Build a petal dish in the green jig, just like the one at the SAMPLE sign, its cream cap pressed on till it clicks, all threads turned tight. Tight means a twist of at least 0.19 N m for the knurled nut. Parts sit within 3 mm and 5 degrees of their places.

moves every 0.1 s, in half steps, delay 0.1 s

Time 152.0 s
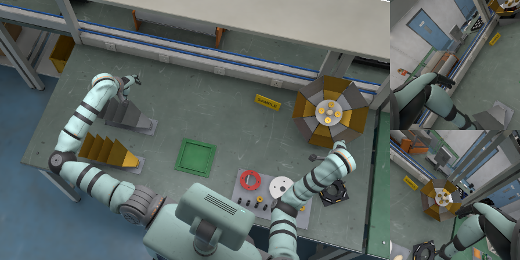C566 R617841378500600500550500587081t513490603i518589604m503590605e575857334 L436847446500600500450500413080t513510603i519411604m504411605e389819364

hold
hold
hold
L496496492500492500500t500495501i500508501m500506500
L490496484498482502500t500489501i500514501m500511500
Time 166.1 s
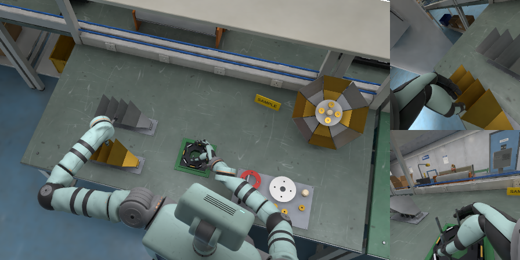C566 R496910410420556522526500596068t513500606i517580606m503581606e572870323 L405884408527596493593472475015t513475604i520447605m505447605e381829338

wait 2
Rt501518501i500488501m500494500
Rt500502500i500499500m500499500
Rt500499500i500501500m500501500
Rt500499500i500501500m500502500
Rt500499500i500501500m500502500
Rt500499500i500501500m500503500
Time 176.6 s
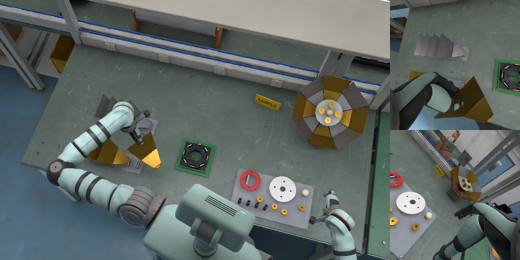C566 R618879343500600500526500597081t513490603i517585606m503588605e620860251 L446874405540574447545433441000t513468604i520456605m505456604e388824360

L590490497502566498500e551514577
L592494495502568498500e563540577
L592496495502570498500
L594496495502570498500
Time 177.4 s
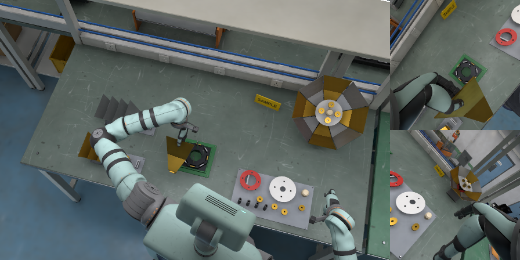C566 R618879343500600500526500597081t513490603i517585606m503588605e620859251 L484872403473575439470434431000t513468604i520456605m505456604e419836392

L590496489500568498500e601518537
L588496489502568498500e598506531
L586498489502570498500e596500523
L586498487500570496500e594496517
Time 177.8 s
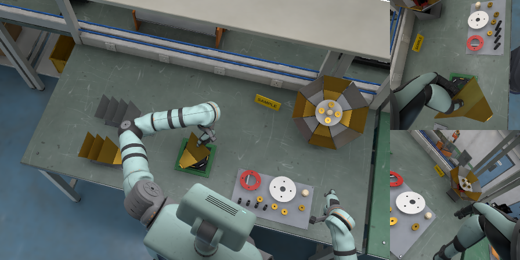C566 R618879343500600500526500597081t513490603i517585606m503588605e620860251 L504872402446575462439434457000t513468604i520456605m505456604e442839401

L584496487500568496500e592500509
L582498487500568498500t500492498e590504501
L576502489502564498500e584508493
L560514491502552496500e564524483
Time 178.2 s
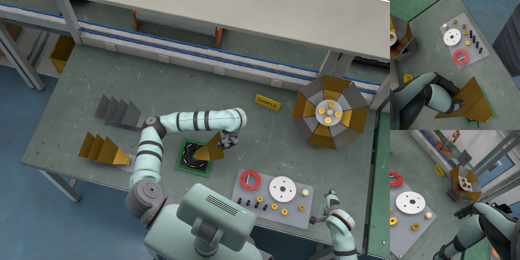C566 R618879343500600500526500597081t513490603i517585606m503588605e620860251 L523872400434575495425434495000t513468604i520456605m505456604e463839403

L540530493500540496500e542530481
L516548498500524498500e516534482
L498560500e500548478
L492564500500502498500
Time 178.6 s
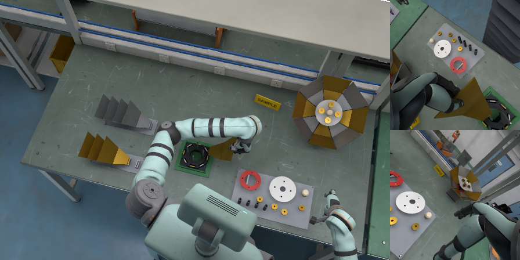C566 R618879343500600500526500597081t513490603i517585606m503588605e620859251 L533879400437576516427435519000t512468604i520456605m505455604e473844400

L490560502
L492542500
L494524498
L496510498t500492497m500502500
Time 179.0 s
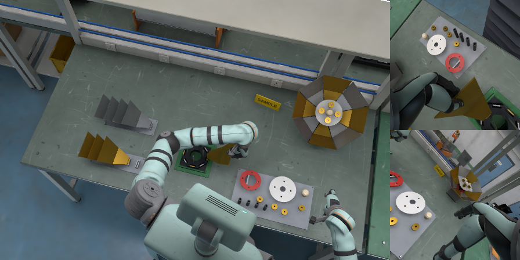C566 R618879343500600500526500597081t513490603i517585606m503588605e620860251 L532892400437576516427435520000t512468604i520456605m505455604e472854395

hold
hold
L498496500
hold
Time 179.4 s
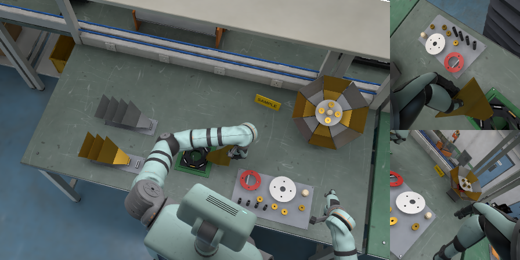C566 R618879343500600500526500597081t513490603i517585606m503588605e620860251 L532894400437576517426435520000t512467604i520456605m505455605e471855394

L496500500504500500500
L494504500506498500500
L494504500508498498500
L494504500508500498500
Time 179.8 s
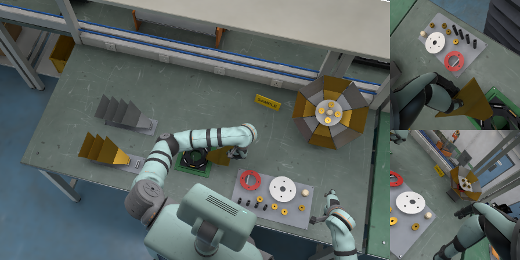C566 R618879343500600500526500597081t513490603i517585606m503588605e620860251 L532894400437576518426435518000t512467604i520456605m505455605e471855394

L494506500508500500500
L494506500508500500500
L496504500
L498504500
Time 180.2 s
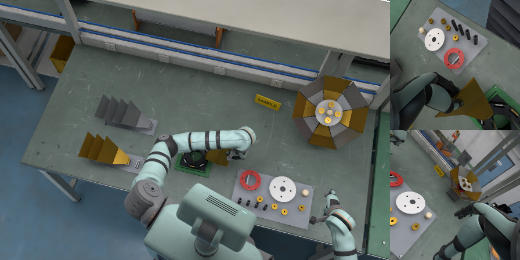C566 R618879343500600500526500597081t513490603i517585606m503588605e620860251 L531896401438575523426434513000t512467604i520456605m505455605e470857393

L498504498
L498502498
L500502498
L500504496
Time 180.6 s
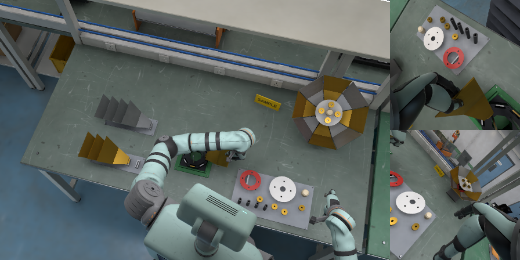C566 R618879343500600500526500597081t513490603i517585606m503588605e620860251 L531897401438575523426434513000t512467604i520456605m505455605e470858392

L500502498t501492497m500504498
L500502502
L498504502
L492504500
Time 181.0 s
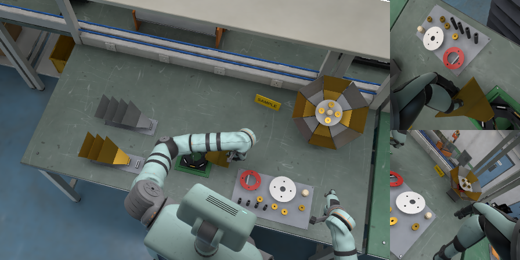C566 R618879343500600500526500597081t513490603i517585606m503588605e620860251 L532899401438575523426434513000t512467604i520456605m505455605e470859392

hold
hold
hold
L494492500498500494500e494508494
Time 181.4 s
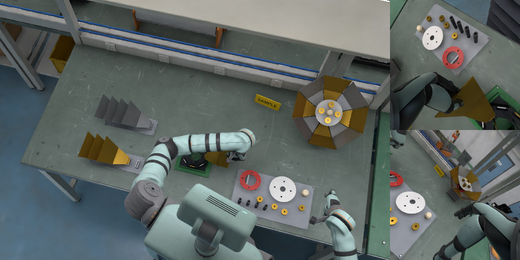C566 R618879343500600500526500597081t513490603i517585606m503588605e620860251 L531899401438575523426434513000t512467604i520456605m505455605e470859391

L494488500496502490500
L496492498498502492500
L500498496
L502500498
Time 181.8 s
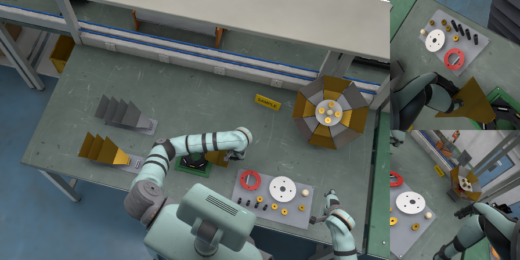C566 R618879343500600500526500597081t513490603i517585606m503588605e620859251 L531899401442579522422439515000t512467604i520456605m505455605e467860391

L502502500
L498502500
L492500500
hold
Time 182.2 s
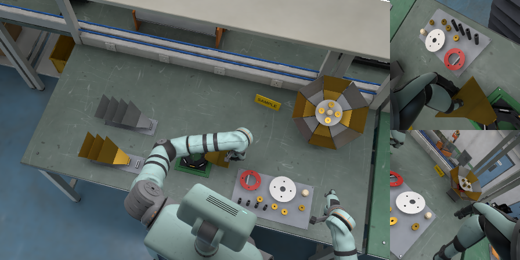C566 R618879343500600500526500597081t513490603i517585606m503588605e620860251 L531899401442578522423438515000t512467604i520456605m505455605e468861390

hold
hold
hold
L498502498
L498508500500500498500
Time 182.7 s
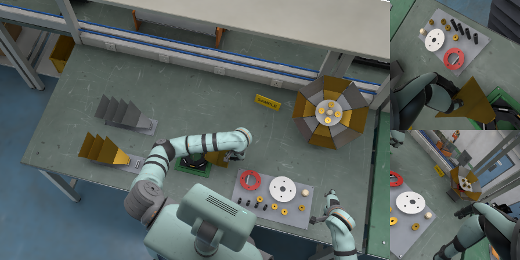C566 R618879343500600500526500597081t513490603i517585606m503588605e620859251 L531900401442578522423439515000t512467604i520456605m505455605e467861390

L496508500
L496508498498500498500
hold
L498498500500500498500
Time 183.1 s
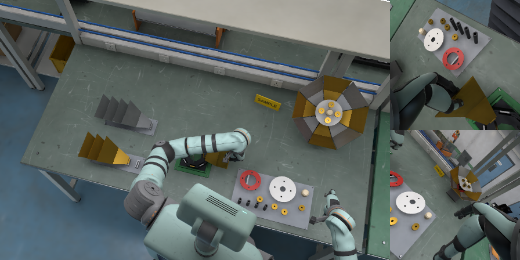C566 R618879343500600500526500597081t513490603i517585606m503588605e620859251 L530902401443579521422440516000t512467604i520456605m505455605e467862389

hold
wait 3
L496498498
hold
hold
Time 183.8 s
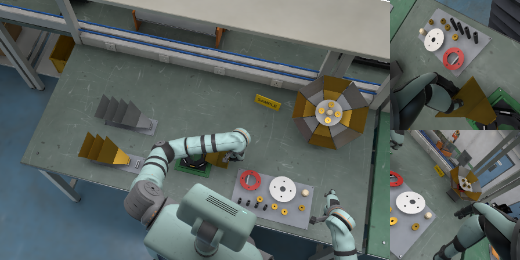C566 R618879343500600500526500597081t513490603i517585606m503588605e620859251 L530902401443580521421440515000t512467604i520456605m505455605e466863389

hold
Lt501496499i500501500m500502499
Lt500499500i500501500m500501500
Lt500501500i500499500m500499500
Lt500502500i500498500m500498500
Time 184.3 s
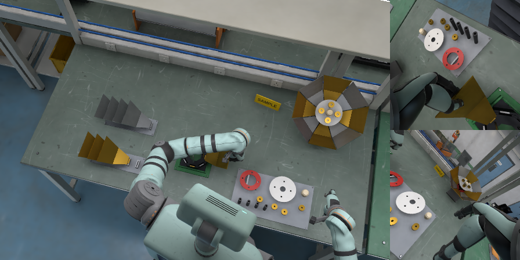C566 R618879343500600500526500597081t513490603i517585606m503588605e620859251 L530902401443580521421440515000t513468604i521455605m505455605e466863389

Lt500502500i500497500m500497500
Lt500503500i500497500m500497500
Lt500505500i500493500m500493500
hold
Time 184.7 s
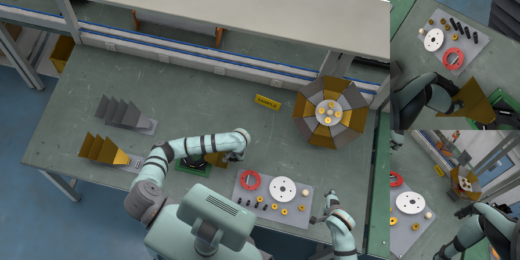C566 R618879343500600500526500597081t513490603i517585606m503588605e620859251 L530902401443580521421440515005t512470604i520453605m505452605e466863389

hold
hold
L500494500
L504488498
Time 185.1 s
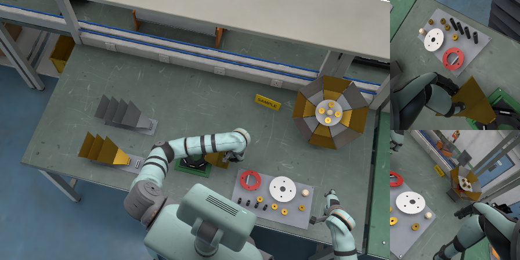C566 R618879343500600500526500597081t513490603i517585606m503588605e620859251 L530902401443580521421440515015t512474604i520447605m505446605e466863389

L510480494
L518470490
L518468492
L514476494
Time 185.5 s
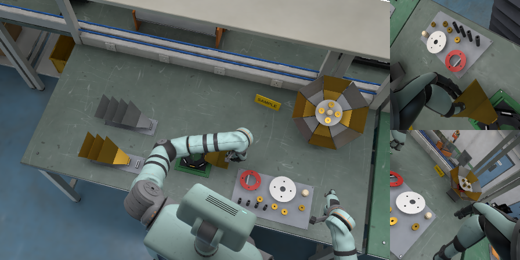C566 R618879343500600500526500597081t513490603i517585606m503588605e620860251 L533898400443580522421440515015t512474604i520447605m505446605e469860390

L506484496
L500492496
hold
hold
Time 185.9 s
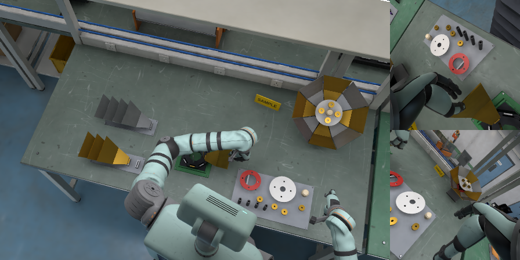C566 R618879343500600500526500597081t513490603i517585606m503588605e620859251 L535895399443580521422440515015t512474604i520447605m505446605e471858392

hold
L488482504500496500500m500501500
L474464512500488498500
L454456523500474496500e458476523
L434456533498460496500e438474523
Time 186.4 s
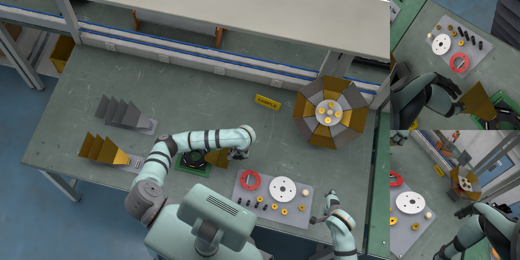C566 R618879343500600500526500597081t513490603i517585606m503588605e620859251 L533891400443580519420441512015t512474604i520447605m505447605e469856394

L417470541498442494500e418476517
L403488547498428492500e402482505
L397496549500424492500e396486493
L397496549502424492500e400484485
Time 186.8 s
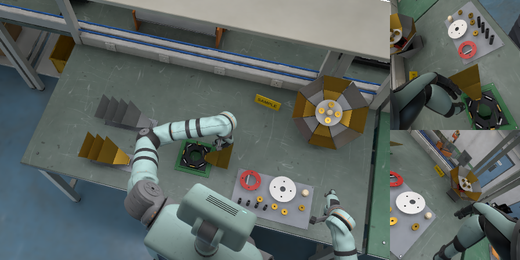C566 R618879343500600500526500597081t513490603i517585606m503588605e620860251 L516885408445583494420445478015t512474604i520447605m505447605e450851397

L399496549502424492500e404482481
L399496547504424494500e410480475
L399496545506424494500e416476471
L397496545506424494500e420472467
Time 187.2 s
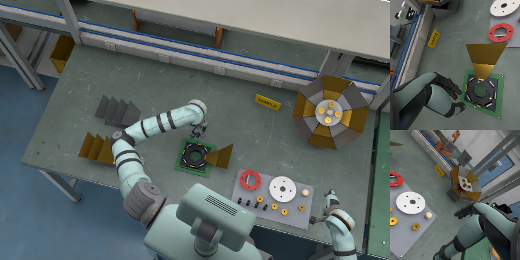C566 R618879343500600500526500597081t513490603i517585606m503588605e620860251 L494885419463587467443450435015t512474604i520447605m505447605e428847393

L397496543506424496500e428472465
L397494543508424498500e438470467
L399496543510426498500e446466469
L399496543510426500500e454468471
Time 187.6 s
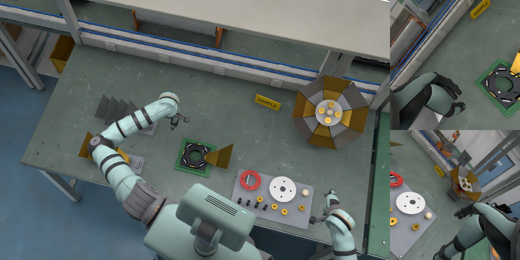C566 R618879343500600500526500597081t513490603i517585606m503588605e620860251 L471885429491590457489456411015t512474604i520447605m505447605e411840385

L399496541510424502500e464470474
L399496539510424502500e470470478
L399496539510424504500e478472486
L401498539508424506500e488478494
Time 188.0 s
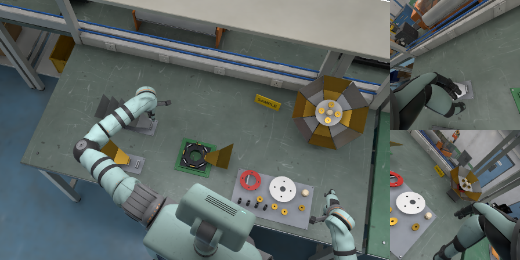C566 R618879343500600500526500597081t513490603i517585606m503588605e620859251 L449884439515592465541462417015t512474604i520447605m505447605e402833379

L403496539508424506500e494482498
L404496537508426508500e502488506
L418506531506436508500
L438514523504448506500
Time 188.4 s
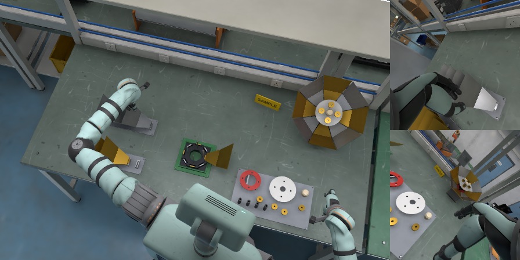C566 R618879343500600500526500597081t513490603i517585606m503588605e620860251 L428884449527595483582468452015t512474604i520447605m505447605e400829378

L468528512502468504500
L496540502500488504500
L506534498500496502500
L506520496
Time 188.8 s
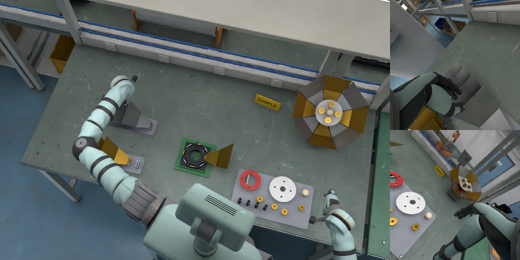C566 R618879343500600500526500597081t513490603i517585606m503588605e620860251 L419891453528596492593471475015t512474604i520447605m505447605e403832380

L504508496
hold
hold
hold
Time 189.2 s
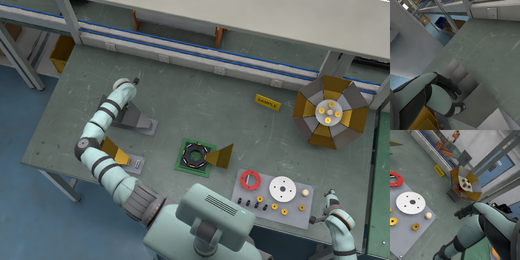C566 R618879343500600500526500597081t513490603i517585606m503588605e620860251 L420894453528596492593471476015t512474604i520447605m505447605e404834380

hold
hold
L502496498
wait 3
L506516496
L510536496
L510536496
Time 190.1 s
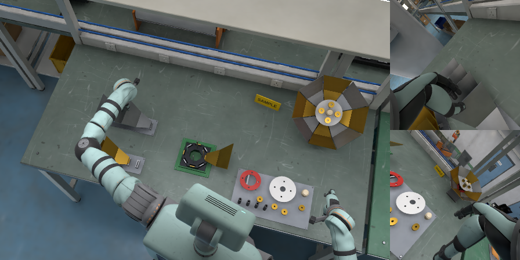C566 R618879343500600500526500597081t513490603i517585606m503588605e620860251 L421896453528596492593471476015t512474604i520447605m505447605e404835381

L508530496502502500500
L506520496
L504510496
L502502498
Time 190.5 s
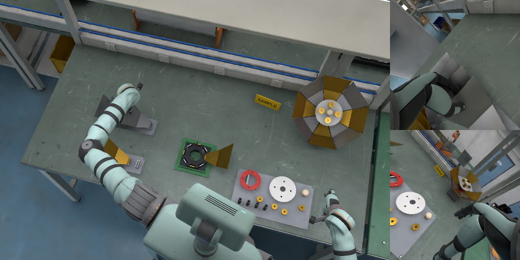C566 R618879343500600500526500597081t513490603i517585606m503588605e620860251 L423903452528596493592471475015t512474604i520447605m505447605e406839380

hold
L500498498
Lt500498500i500503500m500503500
Lt500496500i500505500m500505500
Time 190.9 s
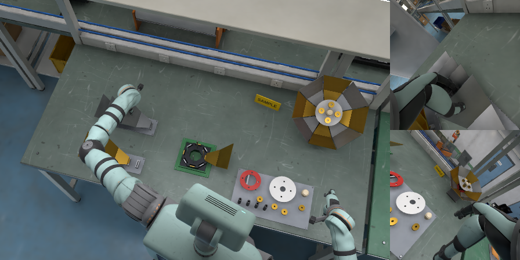C566 R618879343500600500526500597081t513490603i517585606m503588605e620860251 L423904452528596493592471475015t512474604i520447605m505447605e406840381

Lm500505500
Lt500496500i499506500m500505500
Lt500496500i499505500m500505500
Li500506500m500506500
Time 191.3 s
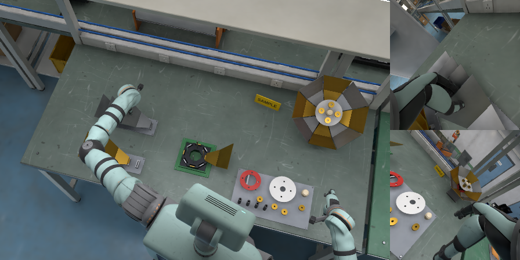C566 R618879343500600500526500597081t513490603i517585606m503588605e620860251 L423904452528596493592471475005t513470604i520453606m505453606e406840381

Lt500496501i500505500
Lt500497499i500502499m500501499
Lt501492497i498504498m500501498
Lt502489496i498506497m500502498
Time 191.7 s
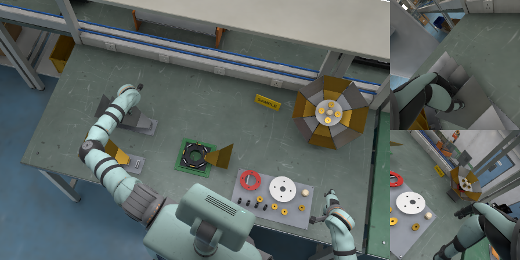C566 R618879343500600500526500597081t513490603i517585606m503588605e620860251 L423904452528596493592471475003t512471605i521454607m505457605e406840381

L502498498500500502500t502489496i498505497m499503498
Li499504498
Li499503497m500501499
hold
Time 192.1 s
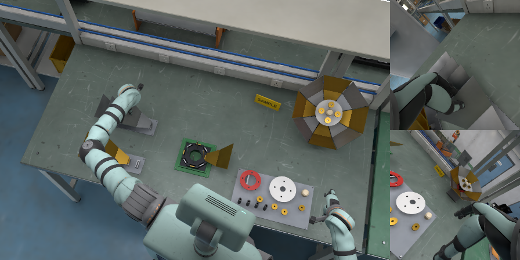C566 R618879343500600500526500597081t513490603i517585606m503588605e620860251 L423904452528596493593472475002t512471605i520456606m505458604e407840381

hold
L498496498500500496500i500502499m500504498
L498494498498500490500
L496490498496500482500
